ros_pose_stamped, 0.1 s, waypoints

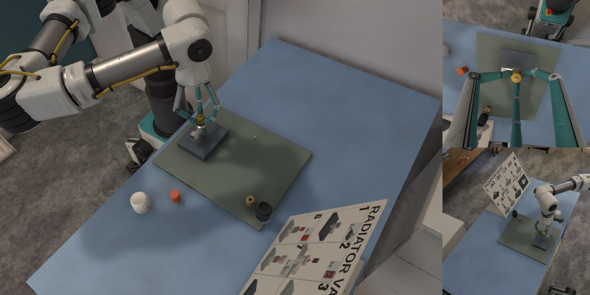R 408 -244 114, 0 0 -100, 35 94 0, 18, tips 0 -16 198, 14 9 199, -13 8 199. Base. Camera 817 -674 779, -37 46 -81, 82 57 -5
pose: {position: {x: 0.4085, y: -0.2440, z: 0.1137}, orientation: {x: 0.180, y: 0.984, z: 0.002, w: 0.001}}
gripper: {position: 0.0185}
thumb: {thumb_x: 0.0000, thumb_y: -0.0156, thumb_z: 0.1981}
index: {index_x: 0.0136, index_y: 0.0089, index_z: 0.1992}
middle: {middle_x: -0.0129, middle_y: 0.0080, middle_z: 0.1995}
base: {forward: 0.0000, left: 0.0000, turn_left: 0.000}

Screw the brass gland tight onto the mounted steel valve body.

pose: {position: {x: 0.4084, y: -0.2440, z: 0.1135}, orientation: {x: 0.100, y: 0.995, z: -0.001, w: 0.002}}
gripper: {position: 0.0197}
thumb: {thumb_x: 0.0000, thumb_y: -0.0165, thumb_z: 0.1981}
index: {index_x: 0.0138, index_y: 0.0088, index_z: 0.1995}
middle: {middle_x: -0.0139, middle_y: 0.0086, middle_z: 0.1995}
base: {forward: 0.0000, left: 0.0002, turn_left: 0.000}
